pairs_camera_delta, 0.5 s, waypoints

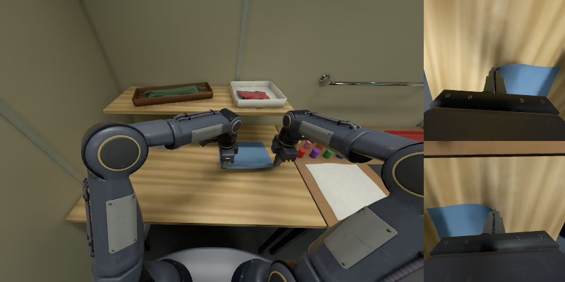R 286 96 622, 0 74 67, 5 67 -74, 2. L 54 100 609, 1 74 68, -6 -68 73, 2. Base. Head 0 42. Camera 550, 0 -74 -67

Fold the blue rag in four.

R: position x=-30 y=-47 z=-81 rotation rx=+0.1 ry=-6.5 rz=-5.7 grip=+2 | L: position x=-26 y=-19 z=-109 rotation rx=-0.3 ry=-6.6 rz=-5.6 grip=+2 | base forward=+0 left=+0 turn_left=+0.0 | head pan=+0.0 tilt=+0.1
